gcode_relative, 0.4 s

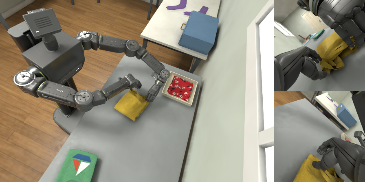R 461 238 840, 0 -10 -99, 4 99 -10, 30, tips 12 18 104, 17 60 105, 3 61 105, -10 61 102, -24 62 92. L 595 235 839, -1 -31 -95, 3 95 -31, 35, tips 13 -16 104, 18 -63 105, 3 -63 105, -11 -63 102, -23 -65 92. Base. Camera 751 -331 1797, -22 49 -84, 83 55 10

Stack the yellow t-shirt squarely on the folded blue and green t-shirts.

T1 G91 G1 X0.5 Y15.2 Z15.8 A6.5 B-0.3 C-1.5 S29.7
T2 G91 G1 X0.6 Y14.8 Z16.0 A7.2 B-0.2 C0.2 S34.6
